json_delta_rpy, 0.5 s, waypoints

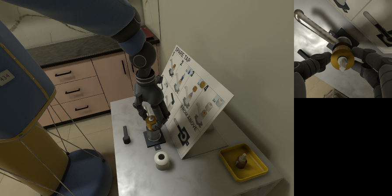R 727 -172 115, -1 -1 -100, 78 -63 0, 36, tips 0 -33 176, 15 26 178, -15 26 178. Base. Camera 768 -580 561, -8 77 -63, 99 1 -12

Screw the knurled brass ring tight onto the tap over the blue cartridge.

{"arm": {"position": {"x": -0.1, "y": 0.6, "z": 0.5}, "rotation": {"roll": -0.3, "pitch": -0.3, "yaw": -55.6}, "grip": 0.14, "thumb": {"thumb_x": 0.0, "thumb_y": 16.5, "thumb_z": -4.9}, "index": {"index_x": 0.0, "index_y": -14.5, "index_z": -4.6}, "middle": {"middle_x": 0.0, "middle_y": -14.5, "middle_z": -4.6}}, "base": {"forward": -0.1, "left": 0.0, "turn_left": 0.0}}
